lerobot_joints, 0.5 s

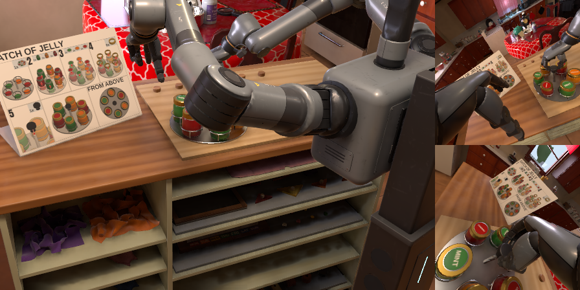R joints 109 43 -108 101 79 -31 49, 605 67 148, 2 -1 -100, 72 69 1, 27, tips 17 22 123, 25 65 124, 6 66 124, -14 42 56. L joints 64 119 -47 123 117 -56 21, 499 339 318, -3 -17 -98, -98 18 0, 94, tips 17 9 123, 29 -101 125, 6 -103 124, -13 -40 67. Torso joints 653. Base. Camera -529 983 870, 64 -54 -54, -63 -78 4
{"right_j1.pos": 108.6, "right_j2.pos": 42.8, "right_j3.pos": -107.9, "right_j4.pos": 101.4, "right_j5.pos": 78.9, "right_j6.pos": -31.3, "right_j7.pos": 48.6, "right_grip.pos": 28, "right_thumb_x.pos": 16.7, "right_thumb_y.pos": 21.6, "right_thumb_z.pos": 123.4, "right_index_x.pos": 25.1, "right_index_y.pos": 64.5, "right_index_z.pos": 124.4, "right_middle_x.pos": 5.6, "right_middle_y.pos": 65.7, "right_middle_z.pos": 124.3, "right_ring_x.pos": -13.5, "right_ring_y.pos": 42.5, "right_ring_z.pos": 56.4, "left_j1.pos": 64.1, "left_j2.pos": 118.9, "left_j3.pos": -47.4, "left_j4.pos": 123.4, "left_j5.pos": 116.7, "left_j6.pos": -55.6, "left_j7.pos": 21.1, "left_grip.pos": 98, "left_thumb_x.pos": 16.8, "left_thumb_y.pos": 8.9, "left_thumb_z.pos": 123.2, "left_index_x.pos": 28.5, "left_index_y.pos": -100.9, "left_index_z.pos": 125.2, "left_middle_x.pos": 5.6, "left_middle_y.pos": -102.7, "left_middle_z.pos": 124.5, "left_ring_x.pos": -13.1, "left_ring_y.pos": -40.2, "left_ring_z.pos": 66.9, "t1.pos": 653.3, "forward.pos": 0.0, "left.pos": 0.0, "turn_left.pos": 0.0}

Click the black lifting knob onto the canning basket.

{"right_j1.pos": 108.5, "right_j2.pos": 43.4, "right_j3.pos": -108.1, "right_j4.pos": 102.4, "right_j5.pos": 78.1, "right_j6.pos": -31.2, "right_j7.pos": 49.2, "right_grip.pos": 13, "right_thumb_x.pos": 19.2, "right_thumb_y.pos": 47.2, "right_thumb_z.pos": 116.3, "right_index_x.pos": 24.1, "right_index_y.pos": 53.5, "right_index_z.pos": 121.1, "right_middle_x.pos": 5.6, "right_middle_y.pos": 54.0, "right_middle_z.pos": 119.5, "right_ring_x.pos": -13.4, "right_ring_y.pos": 42.4, "right_ring_z.pos": 56.5, "left_j1.pos": 64.1, "left_j2.pos": 118.8, "left_j3.pos": -47.4, "left_j4.pos": 123.4, "left_j5.pos": 116.7, "left_j6.pos": -55.6, "left_j7.pos": 21.1, "left_grip.pos": 98, "left_thumb_x.pos": 17.0, "left_thumb_y.pos": 8.1, "left_thumb_z.pos": 123.3, "left_index_x.pos": 28.5, "left_index_y.pos": -103.5, "left_index_z.pos": 124.6, "left_middle_x.pos": 5.6, "left_middle_y.pos": -103.4, "left_middle_z.pos": 124.4, "left_ring_x.pos": -13.1, "left_ring_y.pos": -40.3, "left_ring_z.pos": 66.9, "t1.pos": 653.4, "forward.pos": 0.0, "left.pos": 0.0, "turn_left.pos": 0.0}
